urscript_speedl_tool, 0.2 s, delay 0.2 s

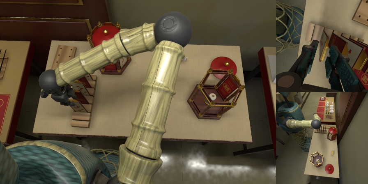R -338 985 320, -1 100 1, 8 -1 100, 28. Base. Camera 1252, -1 94 34, 100 1 0

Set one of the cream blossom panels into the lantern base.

speedl(in_tool([-0.003, 0.002, 0.009, 0.00, 0.00, 0.00]), a=5)
rq_move(191)
set_base([0.000, 0.000, 0.00])
